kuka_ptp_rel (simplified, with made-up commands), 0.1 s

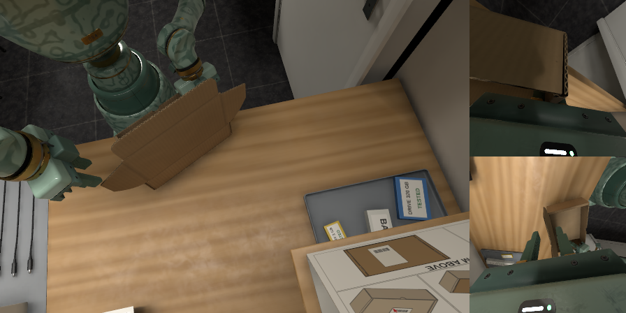R joints 80 22 -50 71 126 -141 6, 574 -159 1082, -1 18 -98, -100 1 1, 33. L joints 22 20 -37 108 39 -102 72, 487 150 842, 51 0 -86, 0 100 0, 9. Torso joints 356. Base. Camera 875 -10 1578, -30 16 -94, 61 79 -6

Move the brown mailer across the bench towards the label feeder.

R: PTP_REL {A1 0.00, A2 -0.05, A3 0.01, A4 -0.08, A5 -0.04, A6 0.00, A7 -0.04}
L: PTP_REL {A1 0.07, A2 -0.07, A3 0.08, A4 -0.12, A5 0.22, A6 -0.09, A7 -0.03}
L: GRIP(0.0)
SET_base({forward 5.4, left 4.2, turn_left -0.47})
